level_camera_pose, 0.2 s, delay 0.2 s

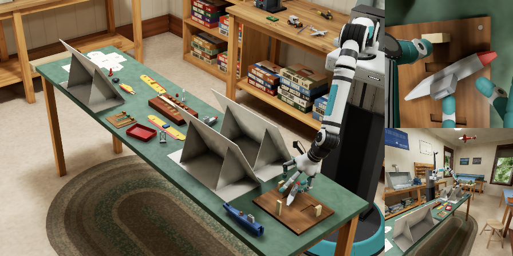R 417 1319 1702, -37 91 16, 85 41 -34, 69, tips 0 -42 146, 110 -36 132, 25 35 147, -25 35 147, -113 -37 129. Base. Camera 1395, 0 53 85, 100 0 0
R604830675463591516585541466069t500500500i500500500m500500500r500500500l500500500 B500500500

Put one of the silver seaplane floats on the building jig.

R603830676462591516585541466069i503499497m501501501r501499500
